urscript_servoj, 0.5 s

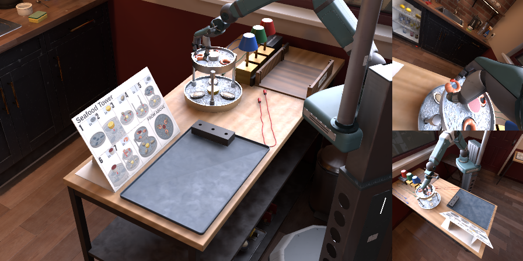R joints -31 38 87 17 16, 621 372 1097, -6 16 -99, 95 32 0, 24, tips 15 19 124, 15 73 125, 7 44 67. Torso joints 744. Base. Camera -990 1106 2016, 73 -33 -60, -41 -91 -1
servoj([-0.5492, 0.6658, 1.5140, 0.2988, 0.2834])
rq_move(190)
set_thumb([0.015, 0.019, 0.124])
set_index([0.015, 0.073, 0.125])
set_middle([0.007, 0.044, 0.067])
set_torso([0.744])
set_base([0.000, 0.000, 0.0000])

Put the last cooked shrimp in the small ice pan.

servoj([-0.5005, 0.6974, 1.4569, 0.3211, 0.2777])
rq_move(229)
set_thumb([0.015, 0.023, 0.124])
set_index([0.015, 0.069, 0.124])
set_middle([0.007, 0.044, 0.068])
set_base([0.000, 0.000, -0.0002])
